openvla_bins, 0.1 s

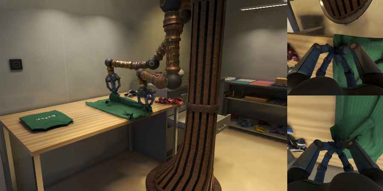R -282 -47 1970, 12 91 41, -99 12 2, 6, tips 0 -12 177, 14 0 177, 0 13 176, -13 1 177. L 31 84 1691, 17 90 39, 3 39 -92, 8, tips 0 15 174, 12 0 172, 2 -13 172, -13 1 172. Base. Camera 1319, 0 -98 -22

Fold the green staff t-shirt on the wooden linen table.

122 131 123 130 128 127 0 128 128 128 128 128 128 128 128 128 128 128 128 126 129 126 130 128 126 0 128 128 128 128 128 128 128 128 128 128 128 128 128 128 128
